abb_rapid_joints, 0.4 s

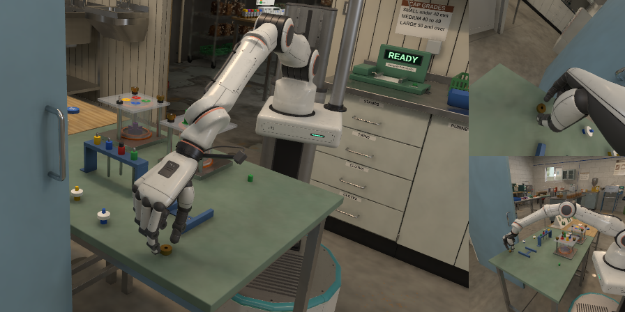R joints 12 63 55 -26 31 19, 887 -186 33, -1 -1 -100, 91 -42 0, 21, tips 21 37 177, 22 96 178, 8 62 106, -14 57 94, -30 56 85. Torso joints 540. Base. Camera 1745 91 611, -92 -16 -37, -21 97 11
MoveAbsJ [11.9,62.9,55.5,-26.4,30.9,19.0], vmax, fine, tool0;
g_MoveTo 20.9;
Set_thumb [21.2,36.7,176.9];
Set_index [22.5,95.9,178.1];
Set_middle [8.2,61.8,105.9];
Set_ring [-13.7,57.3,93.6];
Set_little [-30.3,55.5,84.7];
Set_torso [539.6];
Set_base [0.0,0.0,0.0];

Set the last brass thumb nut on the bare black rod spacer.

MoveAbsJ [11.9,63.8,55.2,-26.4,30.4,19.4], vmax, fine, tool0;
g_MoveTo 21.1;
Set_thumb [21.3,36.6,176.9];
Set_index [22.2,96.1,178.1];
Set_middle [8.7,61.6,105.0];
Set_ring [-13.8,57.0,92.9];
Set_little [-29.5,55.9,84.8];
Set_base [-0.2,0.0,0.0];
